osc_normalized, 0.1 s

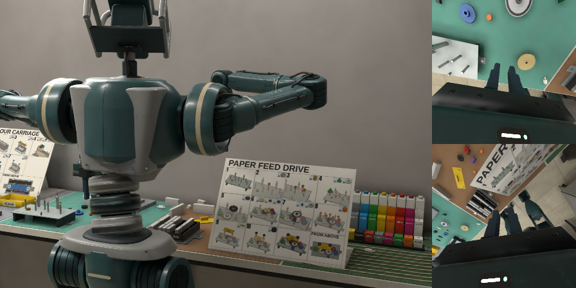R 377 -128 1115, -2 0 -100, -56 -83 1, 19. L 398 369 900, 0 0 -100, -1 -100 0, 19. Base. Camera -1212 -686 1408, 93 34 -17, 34 -94 1

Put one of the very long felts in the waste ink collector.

[0.000, 0.000, 0.000, 0.000, 0.000, 0.000, 0.66, 0.000, 0.000, 0.000, 0.000, 0.000, 0.000, 0.66, 0.007, -0.026, -0.040]
